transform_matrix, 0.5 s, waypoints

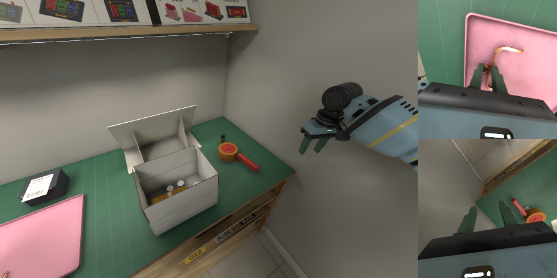R 530 -399 245, 3 0 -100, -8 100 0, 50. L 211 638 20, 1 0 -100, 91 42 1, 20. Base. Camera 134 -5 627, 78 -4 -62, -6 -100 0
right matrix: -0.997 -0.077 0.032 0.530 -0.077 0.997 -0.002 -0.399 -0.032 -0.005 -0.999 0.245; gripper: 0.050
left matrix: -0.419 0.908 0.010 0.211 0.908 0.419 -0.003 0.638 -0.007 0.008 -1.000 0.020; gripper: 0.020
base: 0.000 0.000 0.000

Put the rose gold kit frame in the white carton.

left matrix: -0.418 0.908 0.010 0.216 0.908 0.418 -0.002 0.629 -0.006 0.008 -1.000 0.064; gripper: 0.000
